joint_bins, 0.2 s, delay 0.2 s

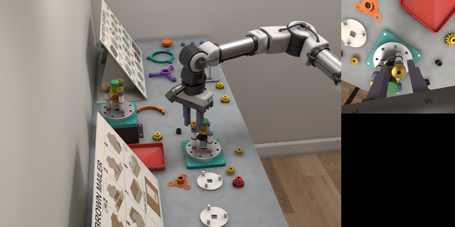R joints 76 102 -87 98 -78 91 -22, 707 -225 927, 0 0 -100, 70 -71 0, 34. Torso joints 580. Base. Camera 900 930 1740, -9 -83 -55, -99 12 -3

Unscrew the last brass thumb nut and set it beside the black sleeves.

128 134 123 127 133 122 211 67 128 128 128 128
